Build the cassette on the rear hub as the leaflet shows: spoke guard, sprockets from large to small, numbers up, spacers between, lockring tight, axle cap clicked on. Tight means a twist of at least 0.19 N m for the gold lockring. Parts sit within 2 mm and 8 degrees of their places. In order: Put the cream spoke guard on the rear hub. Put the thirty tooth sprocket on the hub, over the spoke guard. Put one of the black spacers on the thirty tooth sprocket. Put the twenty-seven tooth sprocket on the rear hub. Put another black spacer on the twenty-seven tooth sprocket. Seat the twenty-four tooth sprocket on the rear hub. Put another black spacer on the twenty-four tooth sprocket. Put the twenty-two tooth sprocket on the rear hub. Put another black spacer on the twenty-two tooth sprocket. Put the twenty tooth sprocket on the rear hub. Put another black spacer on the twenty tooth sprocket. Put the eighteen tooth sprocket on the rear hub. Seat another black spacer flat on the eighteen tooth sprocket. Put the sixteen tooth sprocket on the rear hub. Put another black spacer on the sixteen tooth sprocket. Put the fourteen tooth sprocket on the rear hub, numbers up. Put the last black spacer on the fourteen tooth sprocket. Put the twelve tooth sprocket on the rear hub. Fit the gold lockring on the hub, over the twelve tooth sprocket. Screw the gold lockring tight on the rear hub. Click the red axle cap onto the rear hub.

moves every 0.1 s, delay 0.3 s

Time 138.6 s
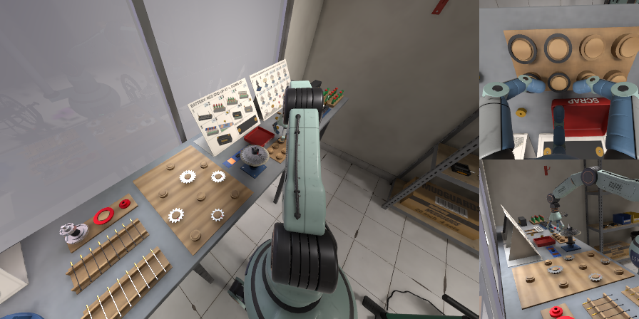C548 R562657436499600500404499471046t500469633i527516632m473515632e544563357

R500514500501500499500
R500511500
R499506500
hold
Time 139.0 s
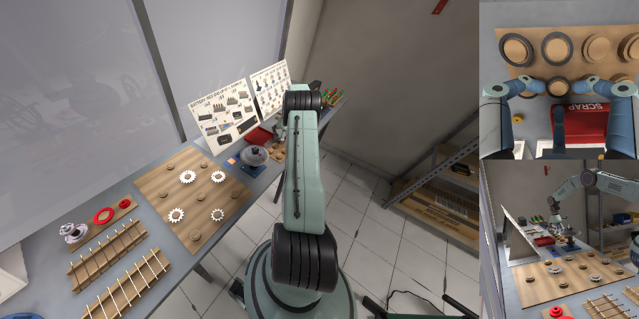C548 R561663436499600500404499471046t500469633i527516632m473515632e544566358

hold
hold
Rt500504500i496498500m504498500
hold
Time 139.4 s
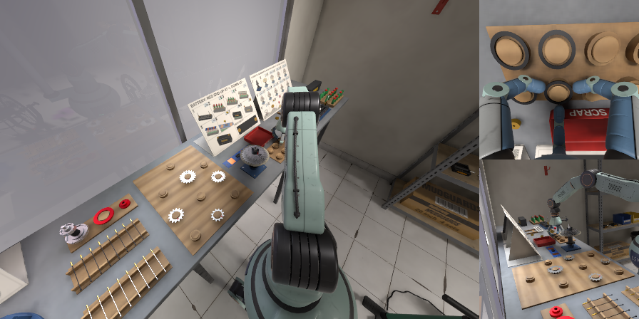C548 R561666436500600500404500471046t500469633i527516632m473515632e544567358

Ri496498500m504498500
Rt500506500i496498500m504498500
Rt500501500i499499500m501499500
Rt500502499i497498499m503498499
Rm503498498
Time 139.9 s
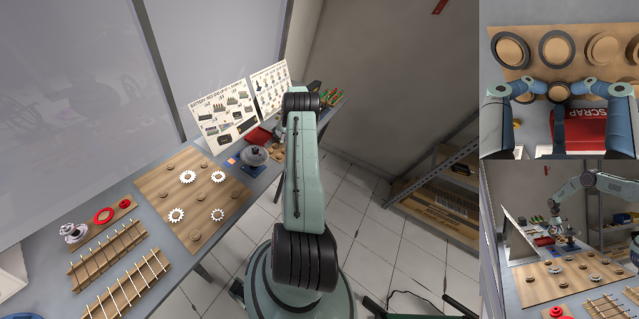C548 R561665436500600500404500471039t500472633i524514632m476514632e544567358

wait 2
R501500500
R501498500
R500496500
R499494500
R499487500
